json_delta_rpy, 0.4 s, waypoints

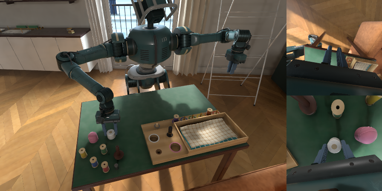R 479 -331 32, 19 -3 -98, -14 -99 1, 42. L 320 424 184, 1 1 -100, 100 1 1, 16. Base. Camera 1037 -274 666, -78 16 -61, 23 97 -3

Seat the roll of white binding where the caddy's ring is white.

{"right": {"position": {"x": 0.0, "y": 0.0, "z": 2.4}, "grip": 0.34}, "left": {"position": {"x": 0.0, "y": -0.4, "z": -0.3}, "rotation": {"roll": -0.2, "pitch": -0.3, "yaw": 0.0}}, "base": {"forward": 0.1, "left": -0.1, "turn_left": 0.0}}
